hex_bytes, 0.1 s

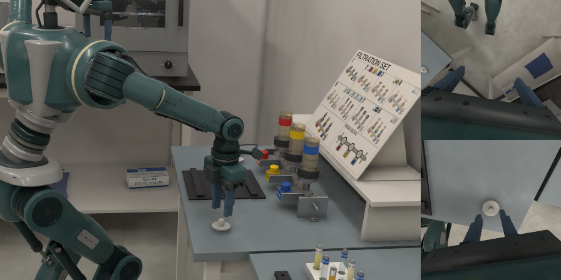R 59 572 1130, 0 100 0, 57 0 -82, 38. L -375 272 1789, 0 100 0, -72 0 69, 110. Base. Camera 1391, 2 33 94, 100 -5 0

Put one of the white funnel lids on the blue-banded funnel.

80480485C800800800A7B800800800800800800000800800800
